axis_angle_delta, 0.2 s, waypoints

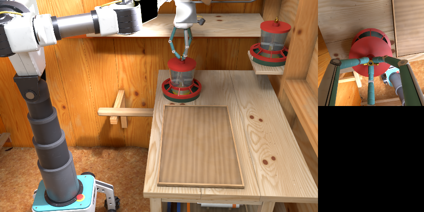R 631 166 194, 0 0 -100, -75 -67 0, 11, tips 0 -12 199, 9 5 198, -11 6 199. Base. Camera 449 -1154 840, 4 82 -57, 100 -7 -2

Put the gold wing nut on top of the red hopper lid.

position: -0.1 0.0 -0.1; rotation: -0.01 0.00 -1.00 31.8; gripper: 0.0; thumb: 0.0 1.5 -0.5; index: -1.7 -1.0 -0.8; middle: 1.9 -1.4 -0.9
base: 0.0 0.0 0.0
